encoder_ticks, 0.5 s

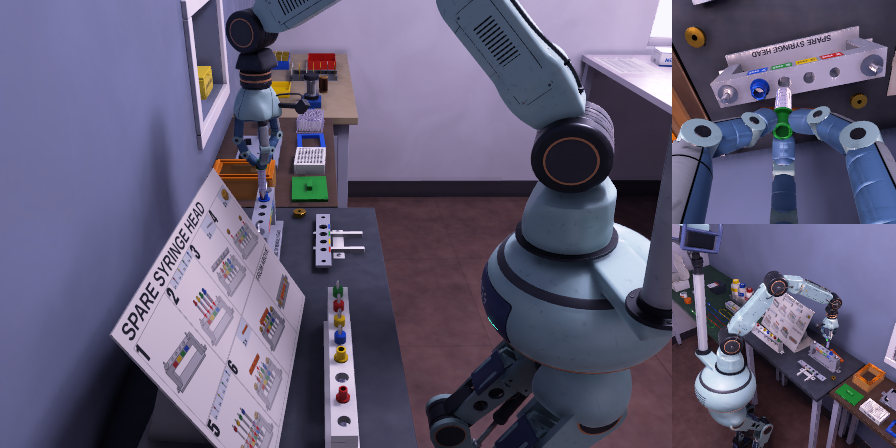R joints 26 29 84 4 60 -74, 490 -236 1002, 0 1 -100, 69 73 0, 11, tips 0 -14 146, 11 6 147, -12 6 147. Torso joints 273. Base. Camera 401 823 1452, -5 -87 -49, -100 5 1
2340,2379,3009,2096,2726,1204,11,0,-14,146,11,6,147,-12,6,147,273,0,0,2048

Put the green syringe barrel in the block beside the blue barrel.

2334,2393,3017,2090,2705,1212,0,0,-5,143,0,1,141,-1,0,140,273,0,0,2048
